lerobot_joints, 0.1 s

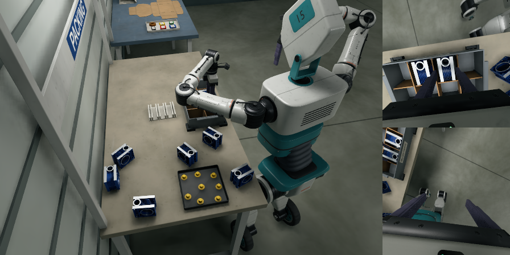R joints 149 41 -110 109 -43 97 -117, 330 -173 329, 0 0 -100, 0 -100 0, 128. L joints 91 42 -83 98 92 -97 131, 477 197 111, 0 0 -100, -97 26 0, 60. Torso joints 322. Base. Camera -564 810 1038, 65 -30 -70, -44 -90 -1
{"right_j1.pos": 149.4, "right_j2.pos": 40.9, "right_j3.pos": -110.2, "right_j4.pos": 108.6, "right_j5.pos": -42.7, "right_j6.pos": 97.2, "right_j7.pos": -117.4, "right_grip.pos": 100, "left_j1.pos": 90.8, "left_j2.pos": 41.8, "left_j3.pos": -83.3, "left_j4.pos": 97.7, "left_j5.pos": 91.7, "left_j6.pos": -97.1, "left_j7.pos": 131.2, "left_grip.pos": 47, "t1.pos": 322.0, "forward.pos": 0.0, "left.pos": 0.0, "turn_left.pos": 0.0}

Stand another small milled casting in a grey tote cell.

{"right_j1.pos": 149.4, "right_j2.pos": 40.9, "right_j3.pos": -110.2, "right_j4.pos": 108.6, "right_j5.pos": -42.7, "right_j6.pos": 97.3, "right_j7.pos": -117.4, "right_grip.pos": 100, "left_j1.pos": 91.0, "left_j2.pos": 42.2, "left_j3.pos": -83.1, "left_j4.pos": 98.1, "left_j5.pos": 92.0, "left_j6.pos": -97.3, "left_j7.pos": 131.2, "left_grip.pos": 47, "t1.pos": 322.0, "forward.pos": 0.1, "left.pos": -0.1, "turn_left.pos": 0.0}
